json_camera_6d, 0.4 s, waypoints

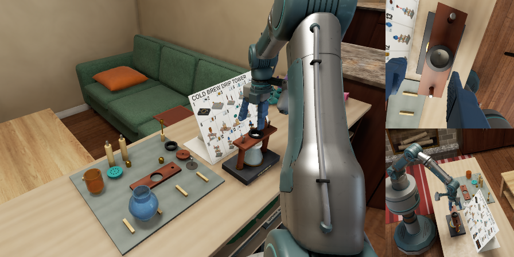R 240 -12 902, 9 87 48, 65 31 -69, 68. Base. Camera 713, 0 -83 -56
{"arm": {"position": [0.240, -0.012, 0.902], "rotation": [0.751, -0.382, 0.540, 0.654, 0.312, -0.689], "gripper": 0.068}, "base": [0.000, 0.000, 0.000]}

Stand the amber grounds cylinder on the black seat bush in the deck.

{"arm": {"position": [0.101, 0.017, 0.876], "rotation": [0.788, -0.351, 0.506, 0.612, 0.358, -0.706], "gripper": 0.074}, "base": [0.000, 0.000, 0.000]}
